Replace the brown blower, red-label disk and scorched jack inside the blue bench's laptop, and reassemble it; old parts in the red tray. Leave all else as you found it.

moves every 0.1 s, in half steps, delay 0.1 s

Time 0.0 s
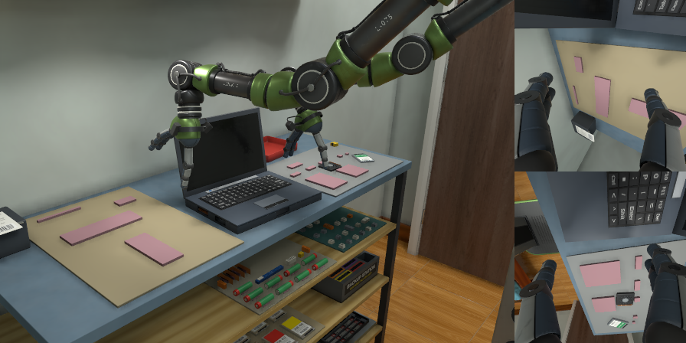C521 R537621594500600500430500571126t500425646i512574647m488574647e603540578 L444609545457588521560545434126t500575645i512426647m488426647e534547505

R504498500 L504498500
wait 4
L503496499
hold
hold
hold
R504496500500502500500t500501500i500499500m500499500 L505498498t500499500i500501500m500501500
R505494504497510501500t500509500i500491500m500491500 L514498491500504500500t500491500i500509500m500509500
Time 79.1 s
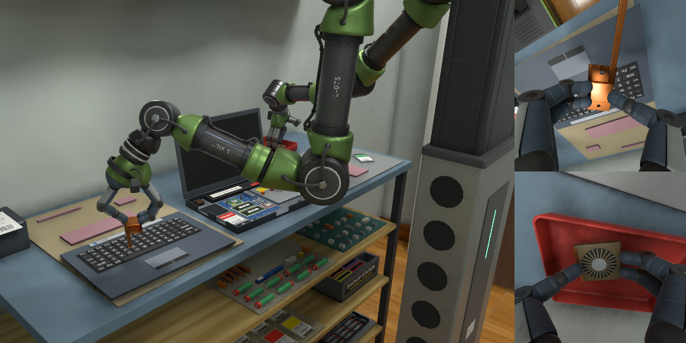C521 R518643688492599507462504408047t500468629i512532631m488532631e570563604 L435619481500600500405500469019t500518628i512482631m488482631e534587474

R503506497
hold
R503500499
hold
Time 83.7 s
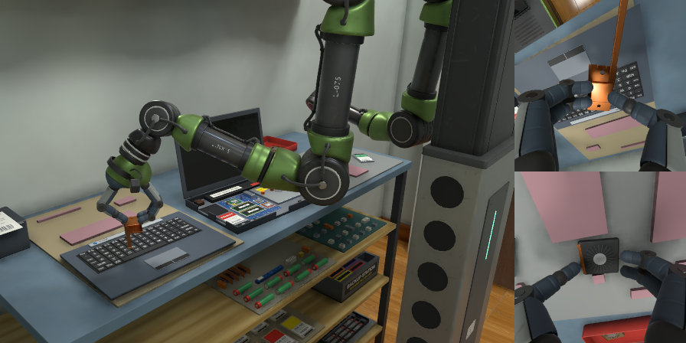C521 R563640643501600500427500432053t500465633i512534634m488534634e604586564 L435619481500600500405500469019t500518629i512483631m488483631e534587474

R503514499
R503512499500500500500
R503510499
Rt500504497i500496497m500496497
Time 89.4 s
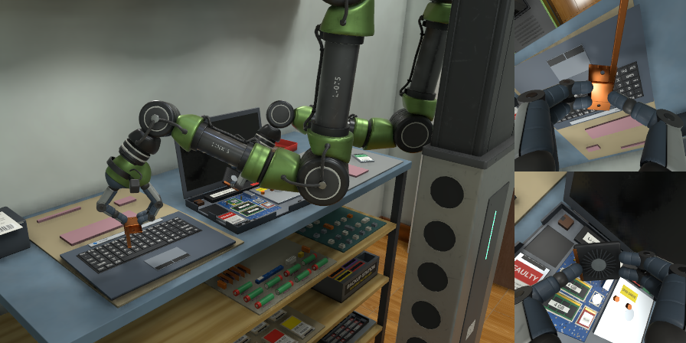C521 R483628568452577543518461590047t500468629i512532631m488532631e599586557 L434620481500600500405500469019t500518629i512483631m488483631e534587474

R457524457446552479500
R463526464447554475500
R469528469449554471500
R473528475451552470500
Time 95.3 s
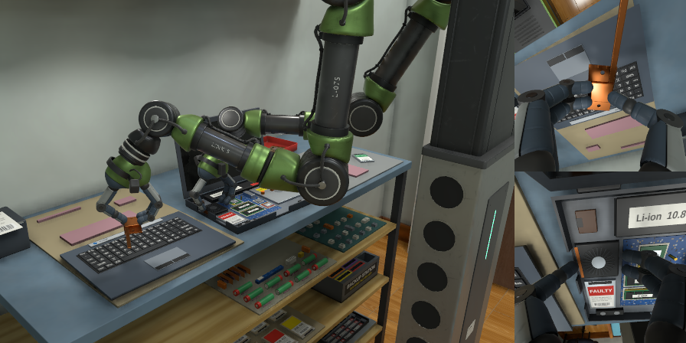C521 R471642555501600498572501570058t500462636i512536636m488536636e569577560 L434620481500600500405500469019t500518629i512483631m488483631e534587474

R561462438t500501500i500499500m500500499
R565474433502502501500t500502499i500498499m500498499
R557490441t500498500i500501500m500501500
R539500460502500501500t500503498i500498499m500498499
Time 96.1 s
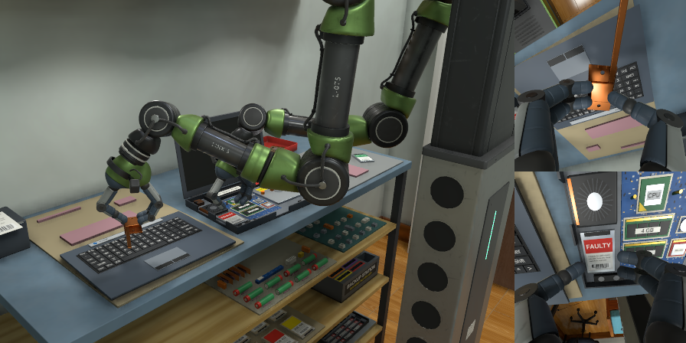C521 R484637541500600500572500569040t500472632i512529633m488529633e583583556 L434620481500600500405500469019t500518629i512483631m488483631e534587474

Rt500494499i500504499m500505499
R503500499t500498500
R503512499
R503526499
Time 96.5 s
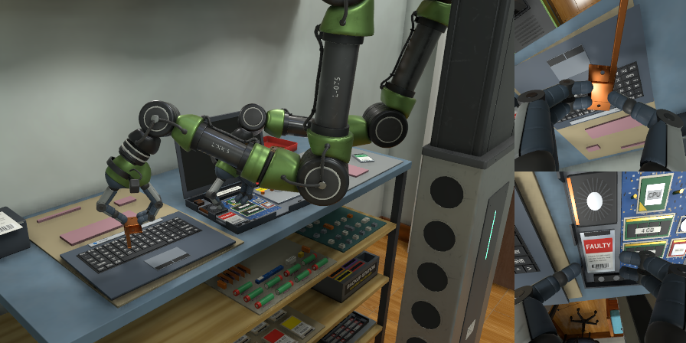C521 R484637541500600500572500569050t500466631i512532632m488533632e583583556 L434620481500600500405500469019t500518629i512483631m488483631e534587474

R503532499
R503532499
R503524499
R504520500
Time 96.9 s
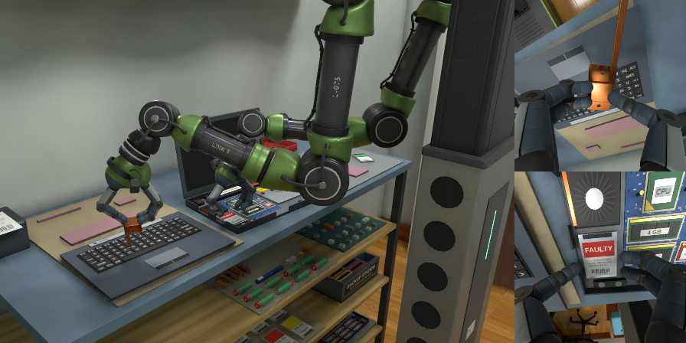C521 R483641541500600500572500569051t500466632i512533632m488534632e583583555 L434620481500600500405500469019t500518629i512483631m488483631e534587474

R502516501
R504514501
R502510501
Rt500504498i500496499m500495499
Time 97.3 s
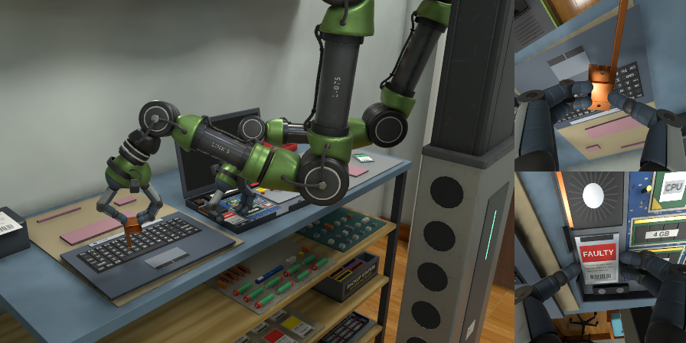C521 R484645541500600500572500569051t500466632i512533632m488534632e583583555 L434620481500600500405500469019t500518629i512483631m488483631e534587474

R502504501t500504498
Rt500504499i500496499m500495499
Rt500499500i500501500m500501500
Rt500502499i500499499m500499499
hold
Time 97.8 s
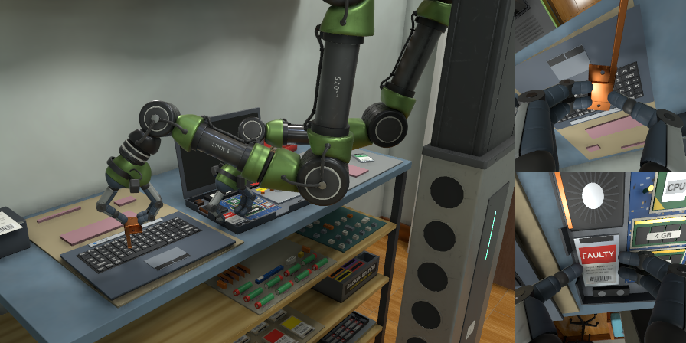C521 R484646541500600500572500569045t500468630i512531632m488531631e583583556 L435620481500600500405500469019t500518629i512483631m488483631e534587474

R503500499t500504498i500497498m500497498
Ri500496499m500496499
R504498500t500503499
R504496500t500502500
R503494499t500503500
R503494499t500504499i500497499m500497499
R503492499t500505498i500496499m500496499
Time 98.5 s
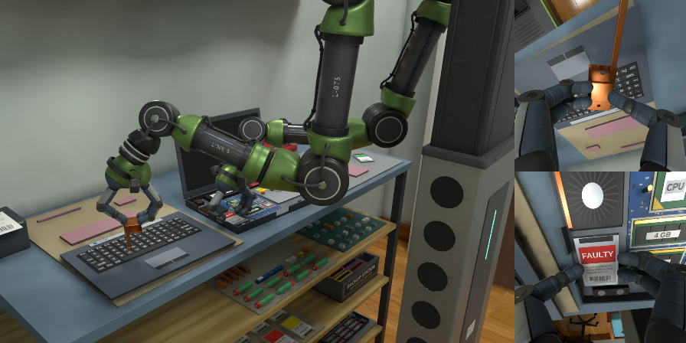C521 R484645541500600500572500569042t500471629i512529631m488529630e583583556 L434620481500600500405500469019t500518629i512483631m488483631e534587474

R502488501i500495499m500495499
R502486501t500506498
R502484501t500507497m500494498
R503482499t500508497i500494498
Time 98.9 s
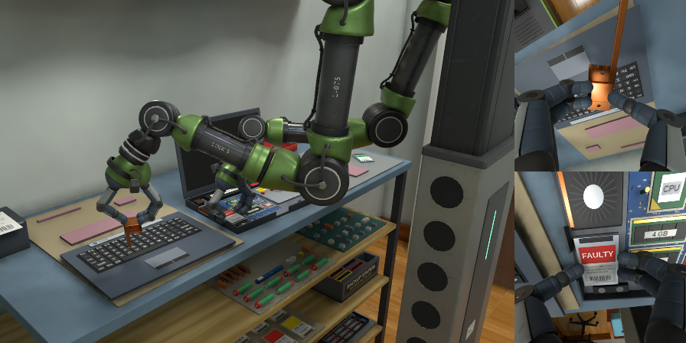C521 R484644541500600500572500569042t500471629i512529631m488529631e583583555 L434620481500600500405500469019t500518629i512483631m488483631e534587474

R503478499
R503474499
R504480501t500509497i500493498m500493498
R504488501
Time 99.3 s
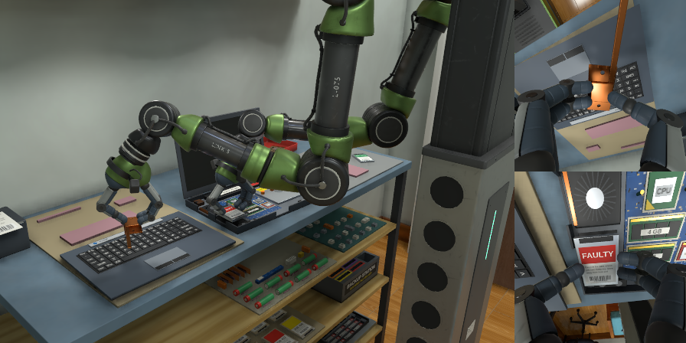C521 R483640541500600500572500569042t500471629i512529631m488529631e583583555 L434620481500600500405500469019t500518629i512483631m488483631e534587474

hold
hold
hold
R524488499500510500500
R549478500500522500500
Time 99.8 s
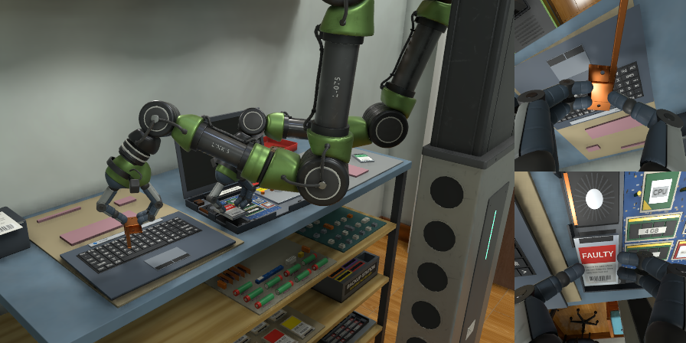C521 R484639541500600500572500569042t500471629i512529631m488529631e583583555 L434620481500600500405500469019t500518629i512483631m488483631e534587474

R589464515500538500500
R616454539500548500500
R631452571500552500500
R630454596500550500500
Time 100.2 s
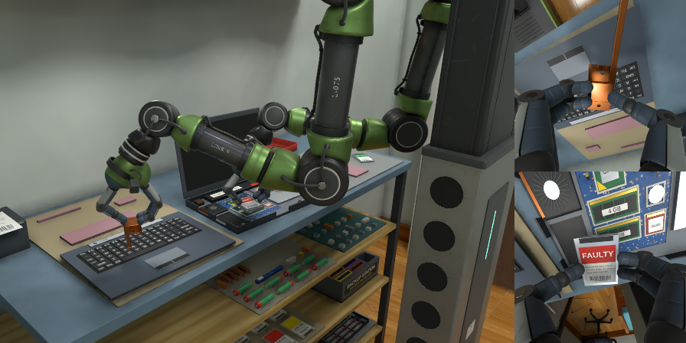C521 R498634544500600500585500552042t500471629i512529631m488529631e596586556 L434620481500600500405500469019t500518629i512483631m488483631e534587474

R618460617500548500500
R606466630501546498500
R593472642501542498500
R584476649501540498500
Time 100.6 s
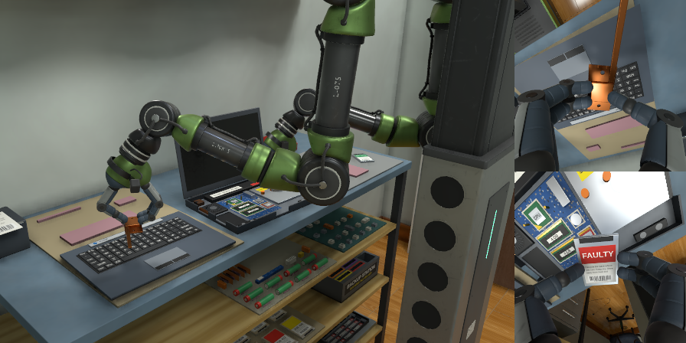C521 R517627563499600499596501526042t500471629i512529631m488529631e617587555 L435619481500600500405500469019t500518629i512483631m488483631e534587474

R570482656503538499500
R559486663503538499500
R544492668503538499500
R532496671501536498500
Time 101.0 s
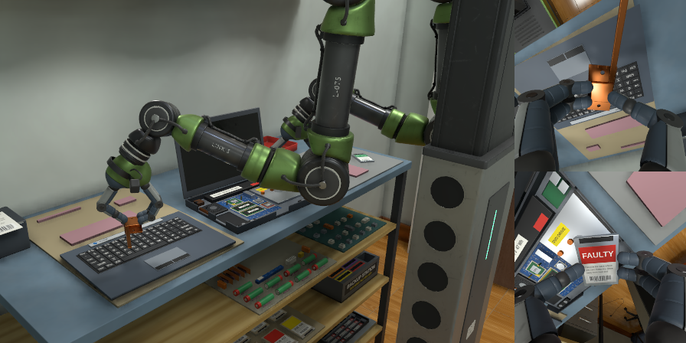C521 R529624589499600499600501504042t500471629i512529631m488529631e622586551 L435619481500600500405500469019t500518629i512483631m488483631e534587474

R516502674503536499500
R502506675503534499500
R486512673503534499500
R473516672503532499500
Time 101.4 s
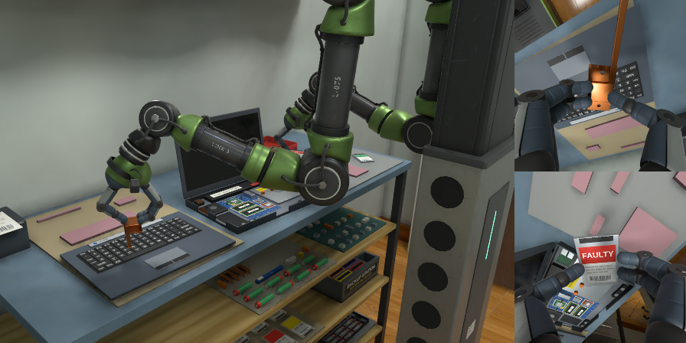C521 R531625617500600499599500484041t500471629i512529631m488529631e612587555 L434620481500600500405500469019t500518629i512483631m488483631e534587474

R458520668503532499500
R445522663502532501500
R430526657502530501500
R418530648502528501500
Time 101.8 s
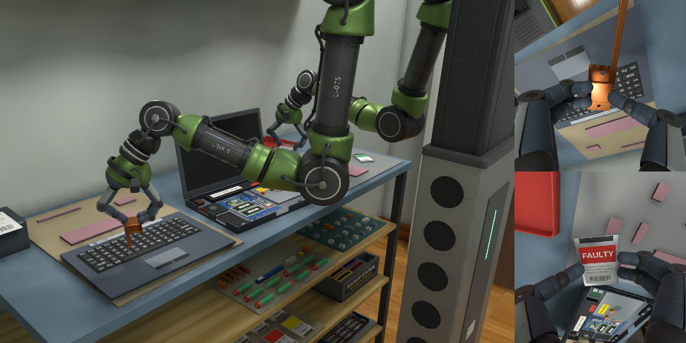C521 R524628645500600499594500465041t500471629i512529631m488529631e598585571 L435619481500600500405500469019t500518629i512483631m488483631e534587474

R410532637502526501500
R410532621502524501500
R422526596502518501500
R438518570504514501500
